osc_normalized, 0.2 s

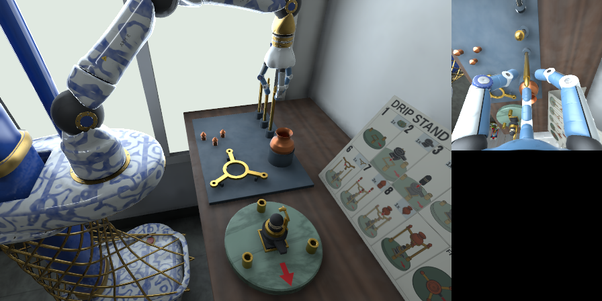R 611 118 195, 0 0 -100, 80 -60 0, 33, tips 0 -25 147, 21 12 146, -21 12 146. Base. Camera 311 -586 574, 14 75 -64, 98 -19 -1

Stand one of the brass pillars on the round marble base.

[0.005, 0.032, -0.025, -0.005, -0.007, -0.006, 0.53, 0.000, 0.000, 0.000, 0.000, 0.000, 0.000, 0.000, 0.000, 0.000, 0.000, 0.000, 0.000]
